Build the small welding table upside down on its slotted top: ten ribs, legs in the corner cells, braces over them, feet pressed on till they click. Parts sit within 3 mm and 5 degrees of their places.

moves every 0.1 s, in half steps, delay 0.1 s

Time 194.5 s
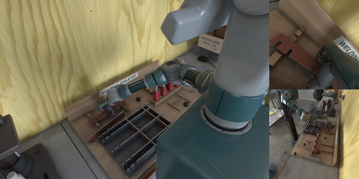C538 R450679427506600504434501575031t515515607i516579608m506544570r490541561l478540555e542599408

Rr500499503l500499503
hold
Rm500500501r500501501l500500501
Rr500501501
hold
Rr499501501
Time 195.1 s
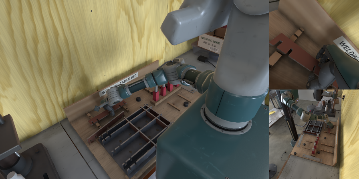C538 R450679427506600504434501575030t516516607i516578608m506543574r491540565l478539559e542599408

hold
R501496497r500500501
R501480497e499484506
R501464497
R501458497
R499462496
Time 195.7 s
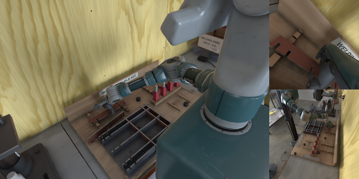C538 R450675427505600504434500575030t516516607i516578608m506543574r490540566l478539560e542596409

R501476497
hold
hold
hold
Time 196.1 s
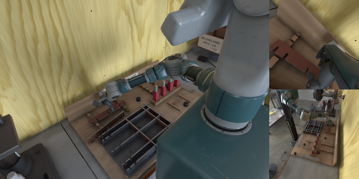C538 R450670427505600504434500575030t516516607i516578608m506543574r490540566l478539560e543594410

Rt500500501i500501502m500500501
Rt501496508i501507510m500501512
Rt502487515i502517516m499511532
Rt499478514i505523512m499540545
Rt498479507i505515506m501559535
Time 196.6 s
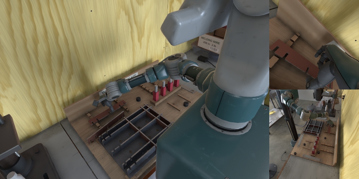C538 R450670427505600504434501575060t517502622i518598624m505557610r490540566l478539560e543594410

Rt499487501i505505501m501542515
Rt500495500i504503500m501523502
Rt500497499m500510499
Rm500506500
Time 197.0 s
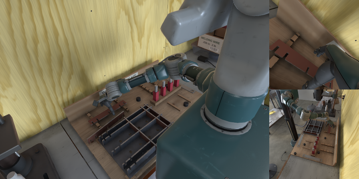C538 R450670427505600504434501575096t516489623i524605624m506602626r490540566l478539560e543594410

hold
R497494499496500498500t499508502i500491501m500493500
R495488503489502495500t500514502i500485501m500488500
R490482507484502491500t500514501i500486500m500488500
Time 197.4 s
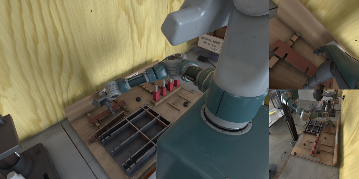C538 R450669428507600502434503575094t515492624i524599625m506601625r490540566l478539560e543594410

R486476512477502487500i500488500m500488500
R483470514473502484500t500504500i500488500m500488500
R483472514473502484500i500487500m500488500
R485484510477500487500t500502498i500488500m500488500
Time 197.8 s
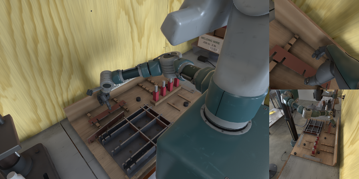C538 R447664430517597485437522574064t515504625i524582625m506585625r490540566l478539560e537591409

R492498506482500491500t500508500i500490500m500488500
R498506501489502495500t500512500i500495500m500493500
R501504497496502498500t500512500i500497500m500495500
R501500497t500511500m500497500
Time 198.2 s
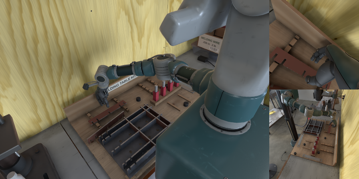C538 R446664431522594473439535571041t515515625i524570625m506572625r490540566l478539560e529591406

Rt500501500i500498500
Rt500505499i499496499m500495499r500500498l501500499
Rt500504500i499500500m500499500r499500500l501500500
Rt497486500i498497501m498496501
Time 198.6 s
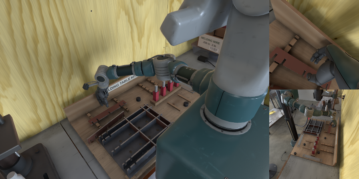C538 R446664431522594473439535571032t515521624i523567625m506568625r490540565l479539559e529591406

Rt497484500i498497500m498496501r500500501
Rt497485499i499497500
Rt498492499i500497500m500496500
Rt499495500i500497500m500496500
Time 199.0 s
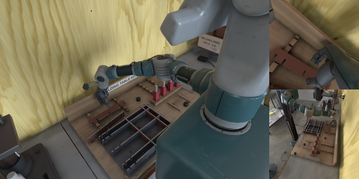C538 R446664431522594473439535571044t512506624i522565625m504564626r490540566l479539560e529591406

Rt499496500i500497500m500496500
Rt500498500i499497500m500495499
Ri499497500
Ri500497500
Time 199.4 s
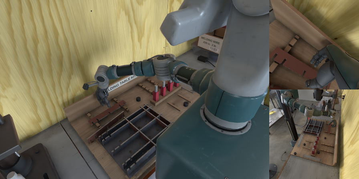C538 R446664431522594473439535571043t511501624i521561626m504558626r490540566l479539560e529591406

Ri500497500
Ri500497500
hold
hold
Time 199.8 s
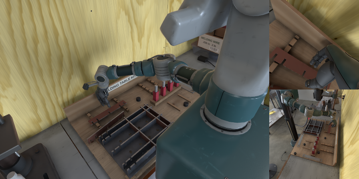C538 R446664431522594473439535571041t512501624i521557626m504557625r490540566l479539560e529591406

R501512497
R502526499500498500500
R501532497e486512490
R501532497
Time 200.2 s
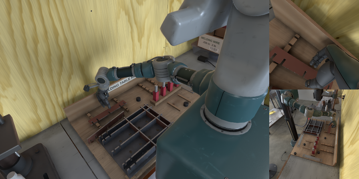C538 R446668432523594473439535571041t512501624i521557626m504557625r490540566l479539560e529593405

R501532497
R502534496
R501526494
R501518494
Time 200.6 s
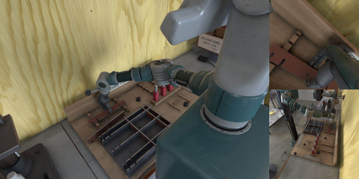C538 R446675432523594473439535571041t512501624i521557626m504557625r490540566l479539560e527596403

R501508497
R501504497
R506502491t500502501
R512502485t500504501
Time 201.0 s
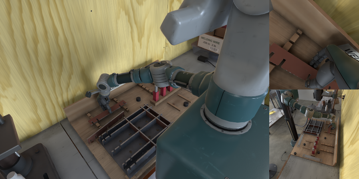C538 R446677431523594473438535571041t512500624i521557626m504557625r490540566l479539560e526597402

R515500483t501506501
R512496482t500502501
R508492487t500498500
R503486493t499496499
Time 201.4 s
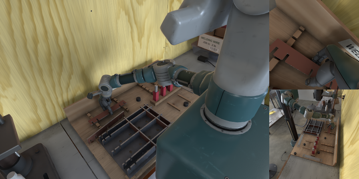C538 R449677429523594473438535571038t512504625i521557626m504557625r490540566l479539560e530597404

R501482497i500499499
R501478497i500498499
R503478493i500497499
R506480491i500496499
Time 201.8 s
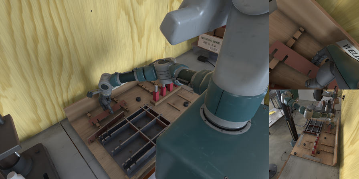C538 R449674428523594473438535571041t511501624i521558625m504557625r490540566l479539560e531596405

R506484491
R505488489i499496499
R505490489
R506492491
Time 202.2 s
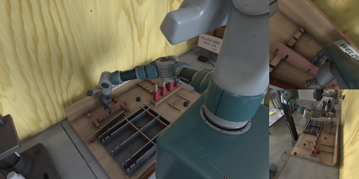C538 R450671427522594473438535571041t511501624i521556625m504557625r490540566l479539560e533594407

hold
Ri500498499
Ri501499499
R501498494i501499500
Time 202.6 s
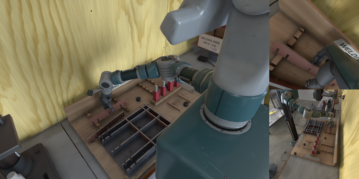C538 R450670427523594473438535571041t511501624i521556625m504557625r490540566l479539560e534594407

Ri501499500
Rt502511500m500499500
Rt503517501i500501500m500501500
Rt502516501i499499500m500498500
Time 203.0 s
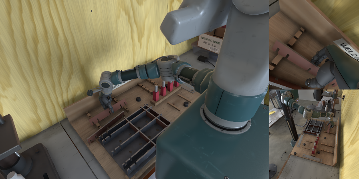C538 R451670426523594473438535571036t512507624i522558626m504558626r490540566l479539560e534594407

Rt502512500i498497499m500497499
Rt502512499i498495498m500495498
Rt502512499i499495498m500494497
Rt501509500i500495498
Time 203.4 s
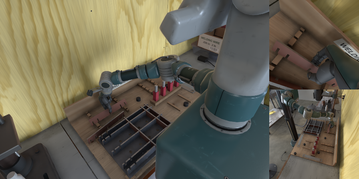C538 R450670426523594473438535571017t515524625i520556625m504556625r490540566l479539560e534594407

Ri501496499m501497498
R501498497i501499500m501500499
Ri501501501m501503501
Ri501503501m500505502
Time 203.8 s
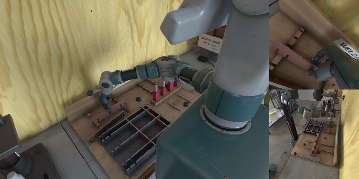C538 R450670426523594473438535571010t516531625i521556625m505556624r490540566l479539560e534594407

Ri501504501m499504502
hold
Ri499499500m499498501
Ri498495498m499495499
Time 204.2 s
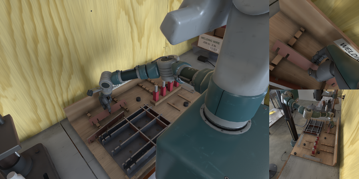C538 R450670426523594473438535571014t516531625i522561627m504561627r490540566l479539560e534594407

Ri498493498m500494498
Rm500494497
Rt499506500i503500500m503499499
hold
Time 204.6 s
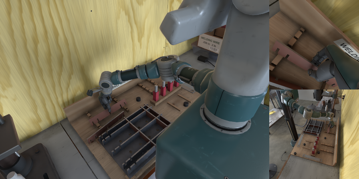C538 R450670426523594473438535571009t515533625i521557625m504556625r490540566l479539560e534594407

Rt500507500i503501500
Rt500506500
Rt500506499
Rt500508497i499495499m500495498r500500499l500500499
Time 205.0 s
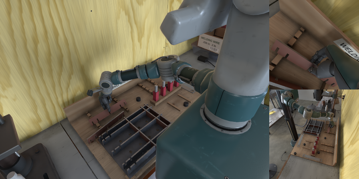C538 R451670426523594473438535571005t515539625i524559626m506559626r490540566l479539560e534594407

Rt501515493i498490496m500490495r500500497l500500497
Rt502521490i497486495m499486493
Ri498488495m499488494r500500497l501500497
Rr500500497
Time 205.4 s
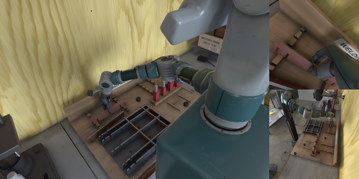C538 R451670426523594473438535571001t515541624i523557625m506557625r490540563l479539556e534594407

Rr500500497l501501498
Rr500500497l500500498
hold
Rr500501497l500500498
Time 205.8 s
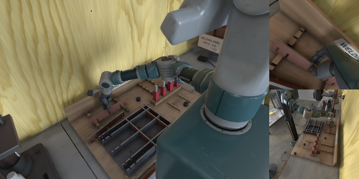C538 R451670426523594473439535571001t515541624i524557625m506557625r490540560l479540554e534594407

hold
hold
R499496498r499501499l500501499
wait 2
Rt503520492r500501499l501499502
hold
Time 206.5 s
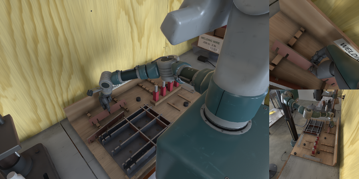C538 R451670426523594473439535571001t515541624i524557625m506557625r490541557l478541552e534594407

Rl501498501
Rt503521491l501498501
hold
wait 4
R501488497508500504500
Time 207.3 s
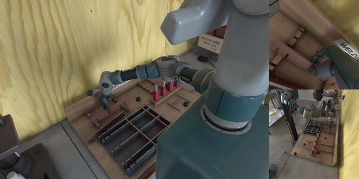C538 R450670426523594473438535571001t515540624i524557625m506557625r490542557l479538554e534594407

R501480497513500508500e519482511
R502468496519500514500
R504460492523498521500
R507458486525494524500
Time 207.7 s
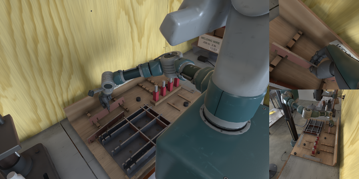C538 R450666426515597483436523573001t515540624i524556625m506556625r490542557l479538554e538591409

R508458480524488525500
R511458473522482522500
R512462468520478520500
R514472460517472518500
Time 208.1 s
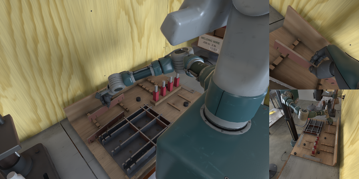C538 R452657422496600503425495566001t516540624i524556625m506556625r490542557l479538554e553588413

R517482453509468513500
R518490447504466507500e538494503
R517494446502464503500e528488503
R517496446499462503500e526488502
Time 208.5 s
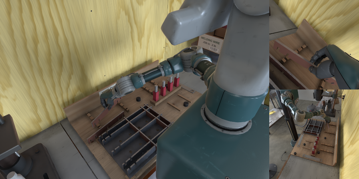C538 R456655412489599506412487545001t516540624i524556625m506556625r490542557l479538554e561587414

R517496446498462501500e524484503
R518498445498462501500e518484502
R517496446501462502500e516484502
R517496446501462502500e511480502
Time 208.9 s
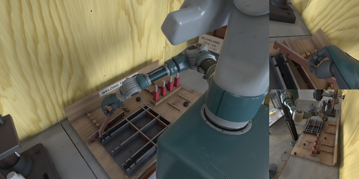C538 R459655401486599502403486519001t516540624i524556625m506556625r490542557l479538554e566584415

R518498445498462501500e507476503
R518498445498462501500e502470503
R517496446499464503500e497470502
R516496444501464502500
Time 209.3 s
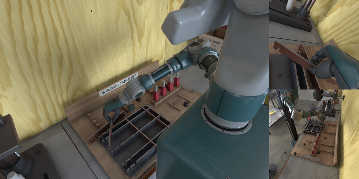C538 R463655391485599499401485494001t516540624i524556625m506556625r490542557l479538554e567581415

R516498441500462500500
R517498443500462500500
R517496446498462501500
R517498446498462501500e483478499
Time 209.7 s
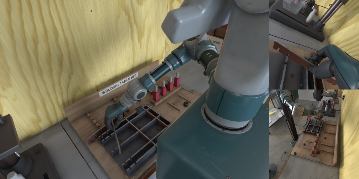C538 R466655380485599495407484467001t516540624i524556625m506556625r490542557l479538554e563573416

R515498447501464502500e504524502
R520498446500468500500e510536501
R513494455499472503500e507528500
R511496462499476503500e507526500
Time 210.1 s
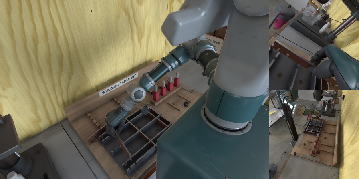C538 R470655369486599491419483443001t516540624i524556625m506556625r490542557l479538554e561574416

R508498468500480500500
R504498481
R502496492500496500500
hold
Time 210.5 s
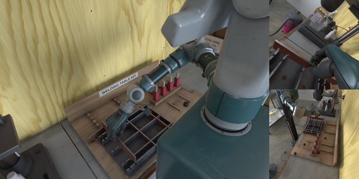C538 R471655365487599490425483436001t516540624i524556625m506556625r490542557l479538554e561576416

hold
hold
hold
R499498496
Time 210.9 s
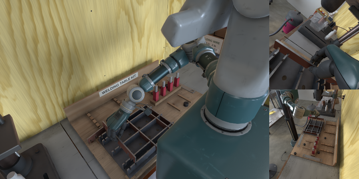C538 R471655365487599490425483436001t516540624i524556625m506556625r490542557l479538554e561576416

hold
R501498494
hold
hold
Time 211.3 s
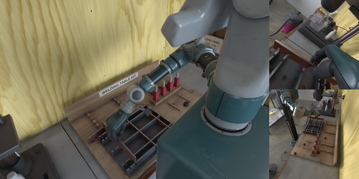C538 R471656365487599490425483436001t516540624i524556625m506556625r490542557l479538554e561576416

hold
R498504494502496496500
R497510492504490492500
R496512491506488491500
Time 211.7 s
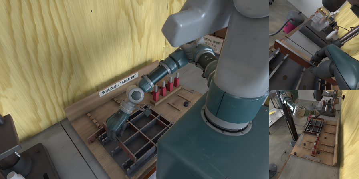C538 R471657364489599490426485434001t516540624i524556625m506556625r490542557l479538554e560577415

R496512491506490491500
R498514494
R499514496
R502514496
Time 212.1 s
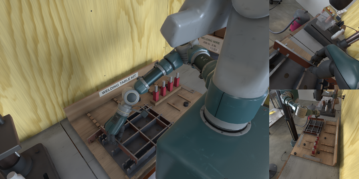C538 R470660363494600493430491430001t516540624i524556625m506556625r490542557l479538554e555578415

R501514497
R501518497
R499520496
R501518497
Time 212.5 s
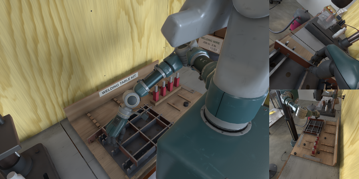C538 R471665363494600493429491430001t516540624i524556625m506556625r490542557l479538554e554581415

R501512497
R501506497
hold
hold
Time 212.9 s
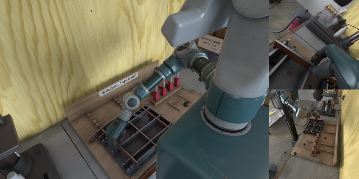C538 R471667364494600493429490430001t516540624i524556625m506556625r490542557l479538554e554583414

R499500496t501511496i499495498m500495498
Rt500499500i500499500m500499500
Ri500501500m500501500
Rt500499500i500502500m500502500
Rt500498500i500503500m500502500
Ri500502500m500502500
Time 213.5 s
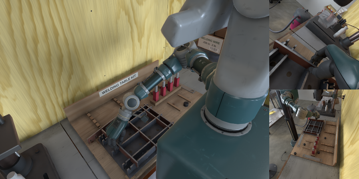C538 R470667363494600493429491430004t515538624i524558625m507558625r490542557l479538554e554583414

hold
Ri500498500m500500499
Rt500497500m500499500
hold
R498498501
R491498508t501497501
